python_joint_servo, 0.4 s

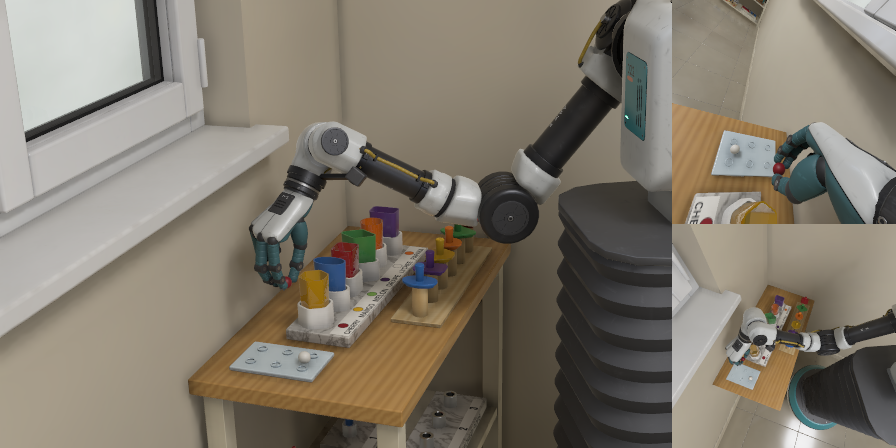R joints 32 4 89 26 -89 -34, 573 -187 126, 1 -1 -100, 77 63 0, 13, tips 15 30 124, 24 58 125, 6 59 125, -10 41 61, -22 40 55. Torso joints 393. Base. Camera 575 1447 809, -5 -94 -34, -100 7 -5
arm.servo_j([0.557, 0.063, 1.550, 0.446, -1.559, -0.590])
arm.gripper.move(0.013)
arm.move_thumb(0.015, 0.030, 0.124)
arm.move_index(0.024, 0.058, 0.125)
arm.move_middle(0.006, 0.059, 0.125)
arm.move_ring(-0.010, 0.041, 0.061)
arm.move_little(-0.022, 0.040, 0.055)
torso.move(0.393)
base.move(0.000, 0.000, 0.000)

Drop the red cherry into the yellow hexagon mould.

arm.servo_j([0.466, 0.258, 1.687, 0.718, -1.644, -0.652])
arm.gripper.move(0.000)
arm.move_thumb(0.016, 0.036, 0.123)
arm.move_index(0.023, 0.054, 0.124)
arm.move_middle(0.006, 0.057, 0.124)
arm.move_ring(-0.010, 0.042, 0.059)
arm.move_little(-0.022, 0.041, 0.054)
